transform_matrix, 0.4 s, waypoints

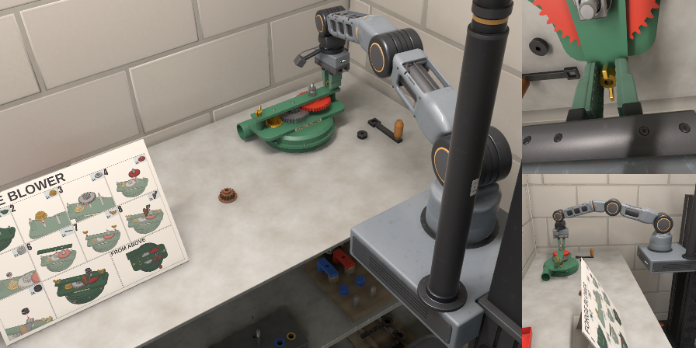R 682 -130 133, 0 -1 -100, 100 3 0, 17. Base. Camera -552 787 1015, 69 -37 -62, -52 -85 -7
matrix: -0.034 0.999 -0.001 0.682 0.999 0.034 -0.008 -0.130 -0.008 -0.001 -1.000 0.133; gripper: 0.017
base: 0.000 0.000 0.000

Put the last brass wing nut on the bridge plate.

matrix: 0.739 0.673 -0.001 0.682 0.673 -0.739 -0.007 -0.130 -0.006 0.005 -1.000 0.131; gripper: 0.000
